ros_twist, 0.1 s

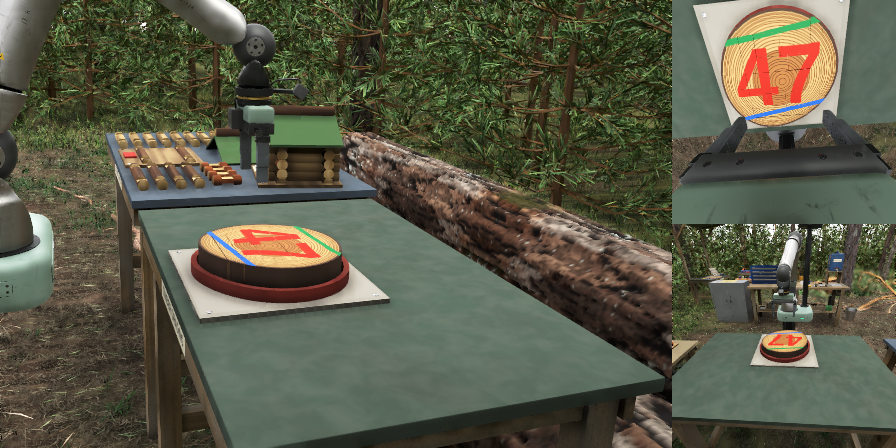R 499 -25 223, 0 0 -100, 0 -100 0, 110. Base. Camera 170 -1289 497, 35 89 -28, 93 -36 4

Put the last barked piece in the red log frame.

twist: {linear: {x: -0.013, y: 0.023, z: -0.002}, angular: {x: 0.00, y: 0.00, z: 0.00}}
gripper: {position: 0.110}
cmd_vel: {linear: {x: 0.000, y: 0.000}, angular: {z: 0.00}}
